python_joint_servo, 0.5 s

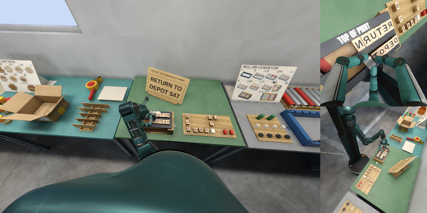R joints -44 18 116 -25 -105 157, 419 168 934, 15 -52 -84, -74 -63 25, 23, tips 0 -24 152, 10 6 148, -21 12 152. Torso joints 668. Base. Camera 100 20 1554, 57 16 -81, 27 -96 0
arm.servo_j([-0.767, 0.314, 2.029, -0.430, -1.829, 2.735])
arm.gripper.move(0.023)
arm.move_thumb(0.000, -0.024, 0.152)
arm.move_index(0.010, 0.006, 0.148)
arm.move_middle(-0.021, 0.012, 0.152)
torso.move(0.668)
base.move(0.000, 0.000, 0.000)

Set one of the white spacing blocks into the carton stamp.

arm.servo_j([-0.758, 0.299, 2.022, -0.423, -1.808, 2.738])
arm.gripper.move(0.008)
arm.move_thumb(0.000, -0.015, 0.148)
arm.move_middle(-0.010, 0.006, 0.147)
